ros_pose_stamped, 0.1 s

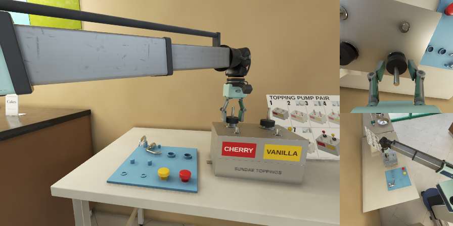R 653 680 962, 0 0 -100, -97 -24 0, 58. Base. Camera 507 38 1100, -16 97 -19, 99 16 1
pose: {position: {x: 0.6528, y: 0.6803, z: 0.9623}, orientation: {x: 0.786, y: -0.618, z: -0.001, w: 0.000}}
gripper: {position: 0.0577}
base: {forward: 0.0000, left: 0.0000, turn_left: 0.000}

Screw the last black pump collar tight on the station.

pose: {position: {x: 0.6527, y: 0.6803, z: 0.9623}, orientation: {x: 0.946, y: -0.325, z: -0.001, w: 0.001}}
base: {forward: -0.0001, left: 0.0000, turn_left: 0.000}
